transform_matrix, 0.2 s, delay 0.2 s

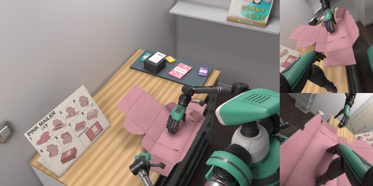R 471 -38 874, 2 2 -100, -4 100 2, 96, tips 15 -12 123, 21 104 125, 4 107 124, -12 107 122, -28 105 102. L 425 306 911, -2 -4 -100, -59 80 -2, 96, tips 15 12 123, 21 -106 124, 4 -106 125, -13 -106 122, -28 -103 103. Base. Camera -125 856 2173, 51 -52 -69, -76 -64 -8
right matrix: -0.999 -0.042 0.023 0.471 -0.041 0.999 0.022 -0.038 -0.024 0.021 -0.999 0.874; gripper: 0.096; thumb: 0.015 -0.012 0.123; index: 0.021 0.104 0.125; middle: 0.004 0.107 0.124; ring: -0.012 0.107 0.122; little: -0.028 0.105 0.102
left matrix: -0.805 -0.593 -0.020 0.425 -0.592 0.805 -0.042 0.306 0.041 -0.022 -0.999 0.911; gripper: 0.096; thumb: 0.015 0.012 0.123; index: 0.021 -0.106 0.124; middle: 0.004 -0.106 0.125; ring: -0.013 -0.106 0.122; little: -0.028 -0.103 0.103
base: 0.000 0.000 0.000

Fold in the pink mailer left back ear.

right matrix: -0.999 -0.043 0.008 0.471 -0.044 0.999 -0.013 -0.040 -0.007 -0.013 -1.000 0.861; thumb: 0.016 -0.011 0.124; index: 0.022 0.107 0.124; middle: 0.004 0.106 0.126; ring: -0.013 0.107 0.122; little: -0.028 0.104 0.102
left matrix: -0.730 -0.666 -0.151 0.513 -0.664 0.744 -0.074 0.306 0.162 0.046 -0.986 0.909; ring: -0.013 -0.107 0.122; little: -0.028 -0.104 0.102
